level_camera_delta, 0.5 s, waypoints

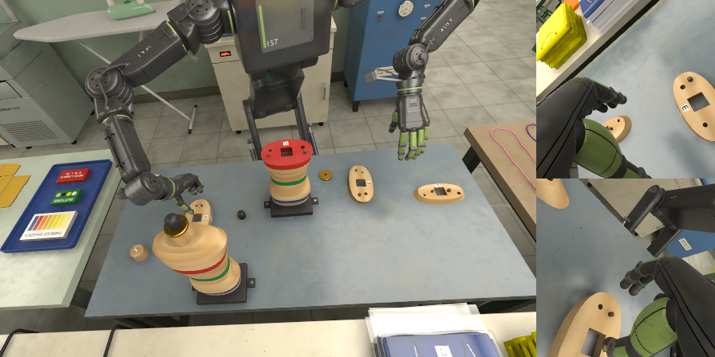R -314 679 468, 22 97 -6, 10 4 99, 64, tips 15 7 124, 24 87 125, 7 86 126, -10 41 63, -21 39 59. L 312 593 565, 1 100 0, -1 0 100, 96, tips 15 10 124, 21 -101 126, 3 -104 125, -13 -105 122, -28 -103 103. Base. Camera 738, -9 78 61, 99 11 0

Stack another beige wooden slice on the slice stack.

R500490496515564499499t500499500i500499500m500500500r500500502l500500500 L500500500500500500499t500500500i500498499m500500500r500500500l500500500 B500500500
